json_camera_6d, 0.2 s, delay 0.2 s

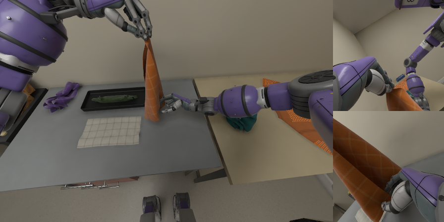R -24 -16 537, -89 46 -1, -39 -75 53, 26, tips 15 26 124, 23 68 125, 6 67 125, -10 40 66. L -58 -208 303, 67 48 57, -74 33 58, 0, tips 11 -41 124, 21 -45 124, 6 -51 127, -10 -43 55. Base. Head -5 55. Camera 1340, 0 -57 -82
{"right": {"position": [-0.024, -0.016, 0.537], "rotation": [-0.234, -0.470, -0.851, -0.395, -0.754, 0.525], "gripper": 0.026, "thumb": [0.015, 0.026, 0.124], "index": [0.023, 0.068, 0.125], "middle": [0.006, 0.067, 0.125], "ring": [-0.010, 0.040, 0.066]}, "left": {"position": [-0.058, -0.208, 0.303], "rotation": [-0.086, 0.814, -0.575, -0.739, 0.335, 0.584], "gripper": 0.000, "thumb": [0.011, -0.041, 0.124], "index": [0.021, -0.045, 0.124], "middle": [0.006, -0.051, 0.127], "ring": [-0.010, -0.043, 0.055]}, "base": [0.000, 0.000, 0.000], "head": [-0.086, 0.958]}

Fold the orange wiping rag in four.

{"right": {"position": [-0.034, -0.008, 0.533], "rotation": [-0.234, -0.471, -0.850, -0.394, -0.754, 0.526], "gripper": 0.027, "thumb": [0.015, 0.026, 0.125], "index": [0.023, 0.068, 0.125], "middle": [0.006, 0.067, 0.125], "ring": [-0.010, 0.040, 0.067]}, "left": {"position": [-0.058, -0.208, 0.303], "rotation": [-0.087, 0.814, -0.574, -0.739, 0.334, 0.585], "gripper": 0.000, "thumb": [0.019, -0.071, 0.111], "index": [0.019, -0.034, 0.119], "middle": [0.005, -0.034, 0.117], "ring": [-0.010, -0.042, 0.056]}, "base": [0.000, 0.000, 0.000], "head": [-0.086, 0.958]}
